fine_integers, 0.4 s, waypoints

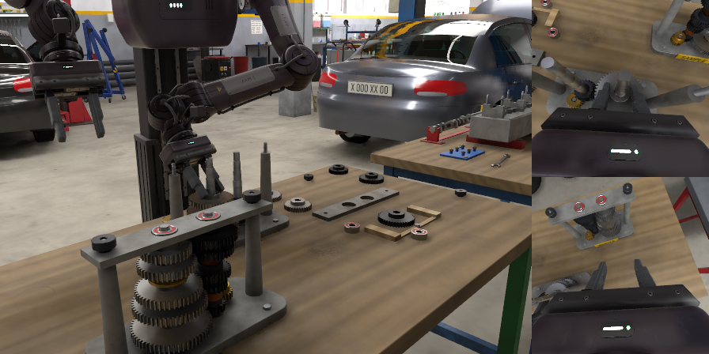R 456 -353 282, 57 0 -82, 0 -100 0, 50. L 387 -93 115, 65 20 -73, 29 -96 0, 37. Base. Camera 1292 -512 439, -82 50 -29, 53 85 -1
45576,-35317,28240,29995,-35,9310,4987,38700,-9287,11456,-27906,-4188,-11024,3658,0,0,0

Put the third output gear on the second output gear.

45568,-35331,28241,29996,-33,9309,4987,38703,-9185,11076,-27910,-4178,-10989,5254,-9,15,2
